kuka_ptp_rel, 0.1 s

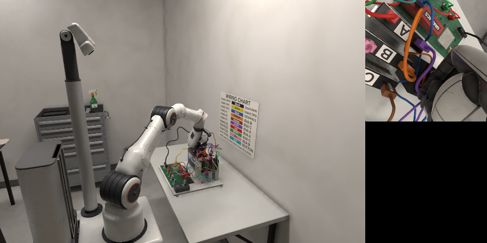R joints -41 51 59 -146 -59 49, 670 555 173, 69 30 -66, -72 28 -63, 0, tips 30 62 114, 25 65 175, 9 61 106, -14 57 94, -32 55 85. Torso joints 535. Base. Camera 17 -750 814, 34 89 -29, 93 -36 -1

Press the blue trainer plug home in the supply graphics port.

PTP_REL {A1 0.01, A2 0.06, A3 -0.07, A4 0.01, A5 -0.02, A6 -0.01}
SET_index({index_x 0.5, index_y -1.2, index_z 0.0})
